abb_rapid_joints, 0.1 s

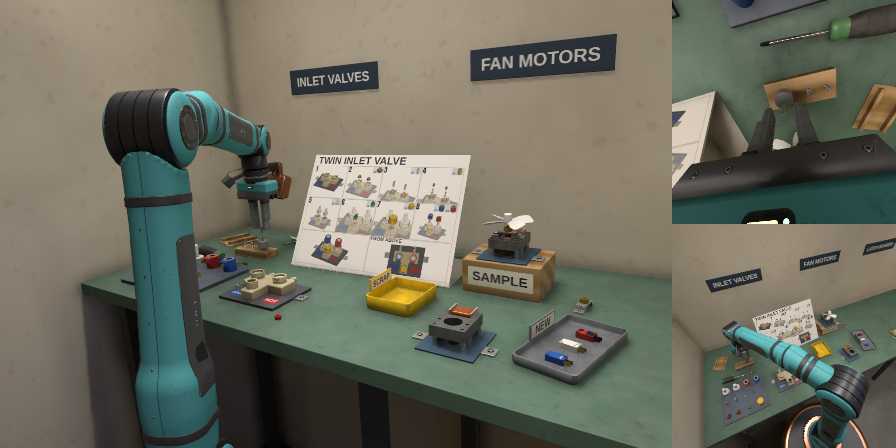R joints -35 1 101 0 78 29, 555 347 90, 0 0 -100, -10 99 0, 26. Camera -300 -704 411, 72 65 -24, 66 -75 -7
MoveAbsJ [-35.2,0.9,100.9,-0.2,78.0,29.4], vmax, fine, tool0;
g_MoveTo 26.4;

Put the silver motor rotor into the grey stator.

MoveAbsJ [-35.2,1.2,103.2,-0.2,75.3,29.4], vmax, fine, tool0;
